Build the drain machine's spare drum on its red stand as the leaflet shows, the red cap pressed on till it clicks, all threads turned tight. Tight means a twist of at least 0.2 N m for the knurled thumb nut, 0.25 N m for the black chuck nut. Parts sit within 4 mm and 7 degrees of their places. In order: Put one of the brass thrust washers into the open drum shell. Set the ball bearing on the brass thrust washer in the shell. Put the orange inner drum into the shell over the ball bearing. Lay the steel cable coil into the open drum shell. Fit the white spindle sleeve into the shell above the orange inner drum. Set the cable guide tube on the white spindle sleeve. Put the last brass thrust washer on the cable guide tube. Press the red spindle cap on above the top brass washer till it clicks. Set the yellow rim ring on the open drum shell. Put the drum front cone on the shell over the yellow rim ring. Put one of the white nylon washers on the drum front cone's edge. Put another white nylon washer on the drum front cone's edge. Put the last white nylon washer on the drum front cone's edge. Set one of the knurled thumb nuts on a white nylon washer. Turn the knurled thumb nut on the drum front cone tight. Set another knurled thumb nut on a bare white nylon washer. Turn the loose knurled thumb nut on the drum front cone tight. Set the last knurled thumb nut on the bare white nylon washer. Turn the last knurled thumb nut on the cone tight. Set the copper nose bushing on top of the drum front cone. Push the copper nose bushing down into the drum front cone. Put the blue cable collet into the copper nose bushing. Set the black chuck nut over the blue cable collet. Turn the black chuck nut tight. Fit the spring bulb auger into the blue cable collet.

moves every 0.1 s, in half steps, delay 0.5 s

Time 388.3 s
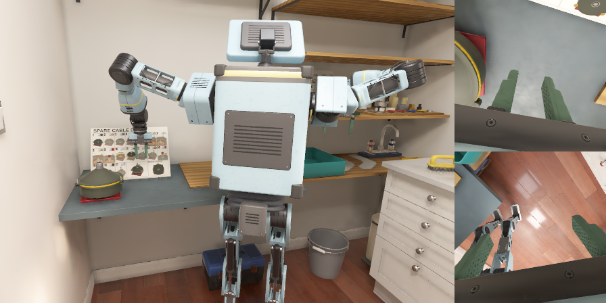C515 R639563596500600501598500479110e675493530 L396603600500600500595500532034e398494544

L607508520500498498500
L607508522500496498500
L605506520
L607506520500498500500
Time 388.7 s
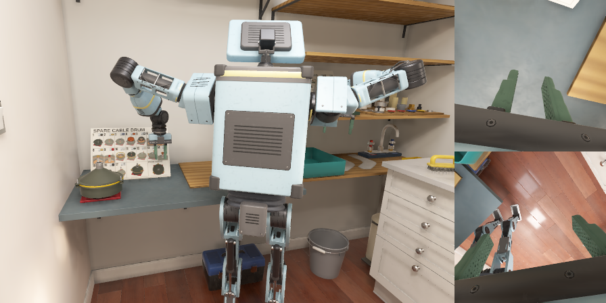C515 R639563596500600501598500479110e675493530 L419604604499600500594501533034e396499550

L609506520
L607508522500498500500
L607508522500498500500
L607506520500498500500e569606580
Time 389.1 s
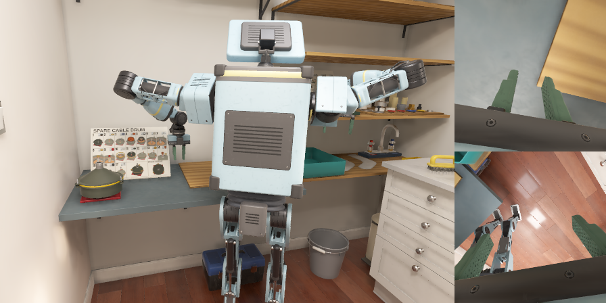C515 R639563596500600501598500479110e675493530 L442606608500600500594500535034e394513562

L609506520500498500500e583592582
L609506520e590580577
L607508520500498500500e598570571
L607508520e602558562
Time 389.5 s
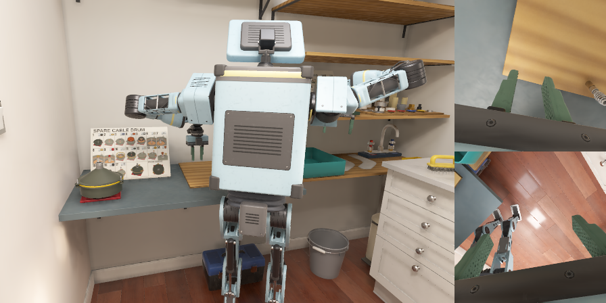C515 R639563596500600501598500479110e675493530 L466607613500600500593500537034e399539577

L609506520502498500500e605546556
L609506518502498500500e601520558
L607510518e599508555
L605512520500498500500e601510542
